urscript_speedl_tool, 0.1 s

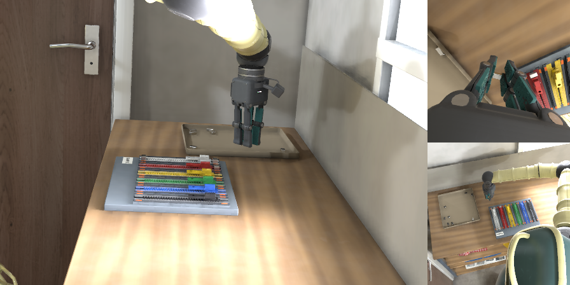R 109 425 1682, 2 100 1, -66 2 -75, 19. Base. Camera 509, 2 26 97, 100 -6 0

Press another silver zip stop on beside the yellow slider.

speedl(in_tool([0.017, 0.227, 0.009, -0.02, -0.02, -1.86]), a=5)
rq_move(254)
set_base([0.000, 0.000, 0.00])
